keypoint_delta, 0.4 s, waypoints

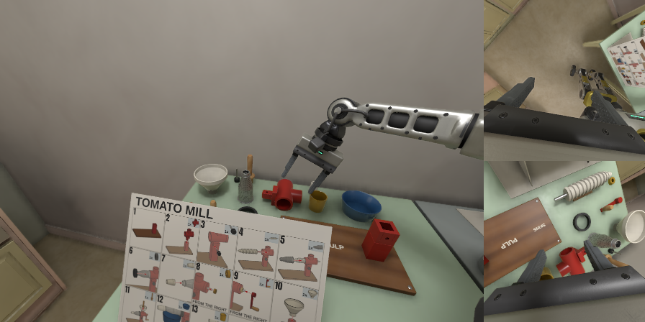R 159 321 443, -38 93 1, -83 -34 43, 73. L -469 -27 -66, 0 100 0, 89 0 45, 110. Base. Head -27 30. Camera 504, 0 50 87, 100 0 0

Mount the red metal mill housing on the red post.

R528535546483492473536513542 L500500500 B500500500 E501500
